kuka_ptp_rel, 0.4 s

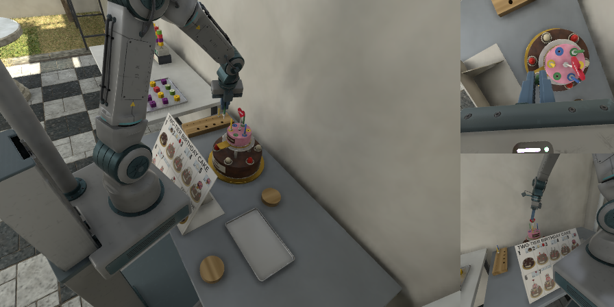R joints -7 15 -6 119 26 38 -72, 511 67 346, 18 24 -95, 81 -59 0, 6. Torso joints 608. Base. Camera -86 -489 882, 54 46 -70, 69 -72 6

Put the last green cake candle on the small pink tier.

PTP_REL {A1 6.70, A2 7.87, A3 1.36, A4 -1.33, A5 4.73, A6 -4.40, A7 -10.13}
GRIP(5.9)
